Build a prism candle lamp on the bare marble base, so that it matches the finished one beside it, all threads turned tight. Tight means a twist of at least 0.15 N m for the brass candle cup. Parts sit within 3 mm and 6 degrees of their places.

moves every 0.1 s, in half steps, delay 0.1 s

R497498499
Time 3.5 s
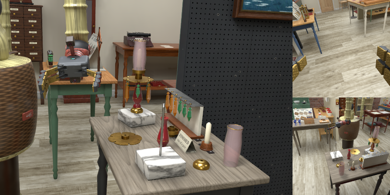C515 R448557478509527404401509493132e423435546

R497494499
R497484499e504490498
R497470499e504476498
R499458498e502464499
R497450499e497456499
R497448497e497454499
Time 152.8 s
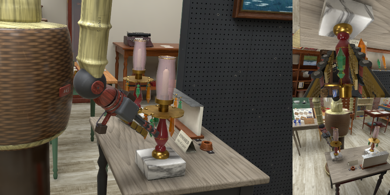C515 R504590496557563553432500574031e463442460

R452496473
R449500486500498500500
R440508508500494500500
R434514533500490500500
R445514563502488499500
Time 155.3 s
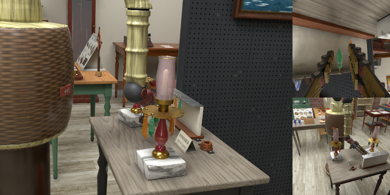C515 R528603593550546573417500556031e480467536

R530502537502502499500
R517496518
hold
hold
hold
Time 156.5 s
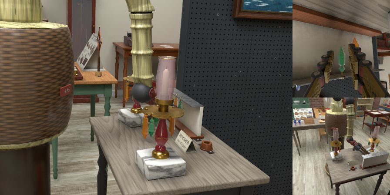C515 R534604600551545573418500557031e481470541

R509500516
R519502531500500500491
R521502536
R516502530
R509498516
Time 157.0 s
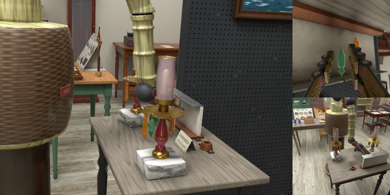C515 R538606605551545573418500557031e481472544

R501498502
hold
R497494499500500500494
hold
hold
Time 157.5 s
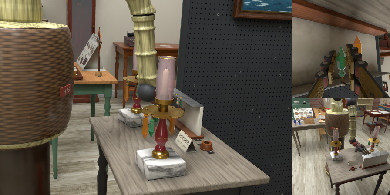C515 R539606607551546573418500557020e481472545

hold
R499496498500500500496
hold
hold
hold
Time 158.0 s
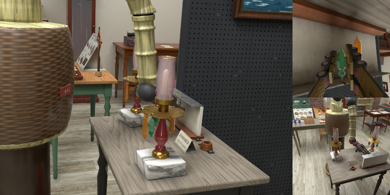C515 R539606607551546573418500557019e481472545

hold
hold
R495496498
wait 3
R489492496
R479490492
R466490489
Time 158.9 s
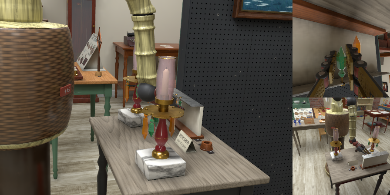C515 R538605607551546573418500557019e480471545

R459486488501498497500
R463472491501490497500
R464458493500480500500
R467442495500472500500
R466430498500466500500
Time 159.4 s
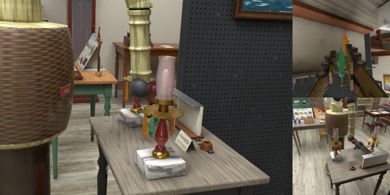C515 R528599605544546577413501549019e480463542

R467422500503462501500
R467418500503458501500
R465418496500458500500
R468418493500458500500
R474418486500458500500
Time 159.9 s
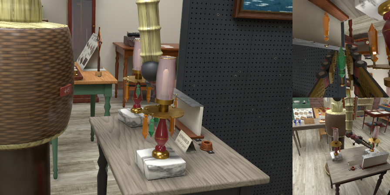C515 R521581605519546587402500521019e482448535

R481418473500458500500
R492420455501458502500e517458457
R506426436501462502500
R525444416500470500500
R539462403500480500500
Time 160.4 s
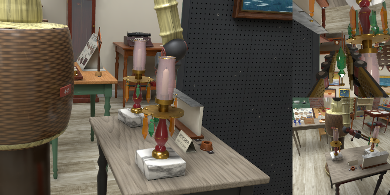C515 R518562596488545588401500487019e485433525

R551484400
R558498401500500500500
R558510402500506500500
R561516403500508500500
R559520404500508500500
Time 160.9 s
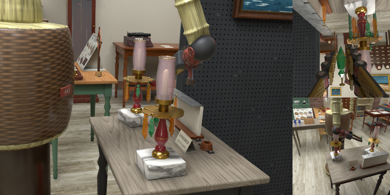C515 R533559568483545588402500481019e493437505

R557524403497508499500
R551526401
R546528399
R539532398500498500500
R532538397500494500500
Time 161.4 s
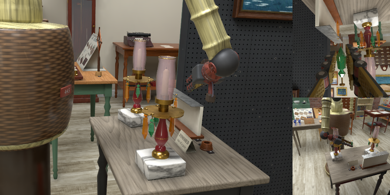C515 R547566542486545588401500484019e498449489

R518544397499488498500
R503548397499484498500
R483552402497478499500
R470556410498474501500
R464548426500476500500
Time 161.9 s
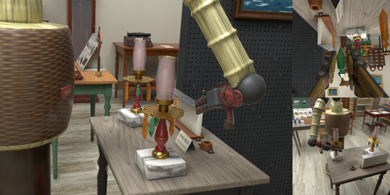C515 R548579516473545585405500469019e500470476

R464540442500480500500
R469528457497484499500e494560487
R471520470497486499500
R467512482
R468504493500494500500
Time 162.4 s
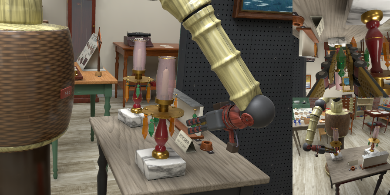C515 R541588504460545580411500455019e499480472

R477500497
hold
hold
hold
R487498500
